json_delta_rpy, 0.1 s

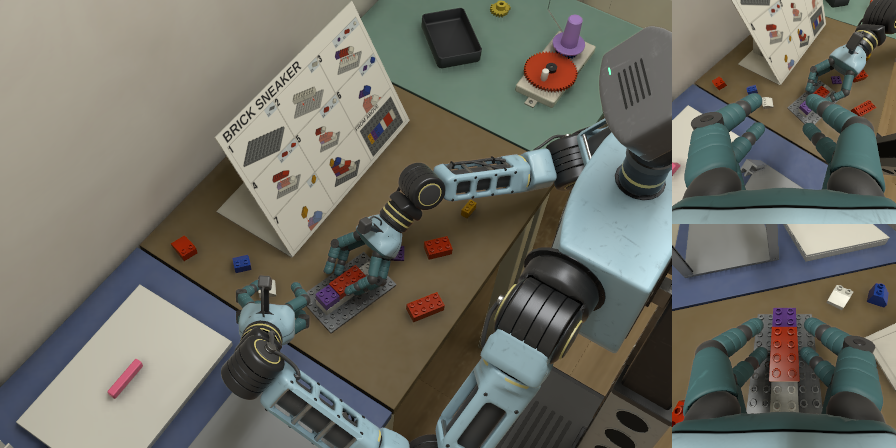R 438 174 59, 21 79 -58, 97 -26 0, 41, tips 19 -29 131, 19 29 131, -19 27 131, -19 -27 131. L 457 338 209, 41 -71 -57, -86 -50 1, 44, tips 19 30 131, 19 -30 131, -19 -31 131, -19 30 131. Base. Camera -39 832 1446, 34 -45 -83, -82 -58 -2

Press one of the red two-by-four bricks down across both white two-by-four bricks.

{"right": {"position": {"x": -0.1, "y": 0.0, "z": 5.8}, "grip": 0.33, "thumb": {"thumb_x": 0.0, "thumb_y": 4.1, "thumb_z": 0.0}, "index": {"index_x": 0.0, "index_y": -4.0, "index_z": 0.0}, "middle": {"middle_x": 0.0, "middle_y": -3.6, "middle_z": 0.1}, "ring": {"ring_x": 0.0, "ring_y": 3.6, "ring_z": -0.1}}}
